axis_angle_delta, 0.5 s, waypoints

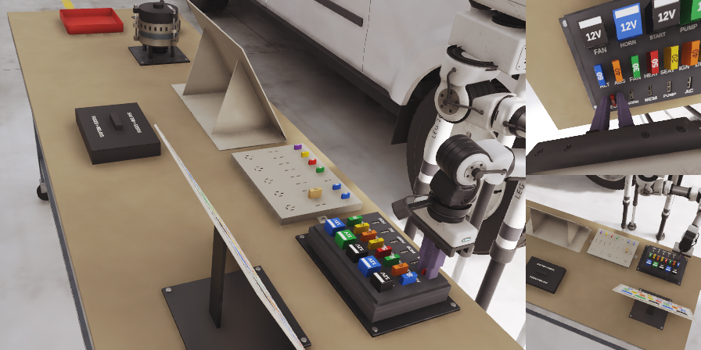R 575 340 44, 0 0 -100, 0 -100 0, 13. Base. Camera 1222 896 687, -40 -75 -52, -90 42 9

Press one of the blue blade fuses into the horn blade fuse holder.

position: 0.0 -2.5 2.5; gripper: 1.6
base: 0.0 0.0 0.0
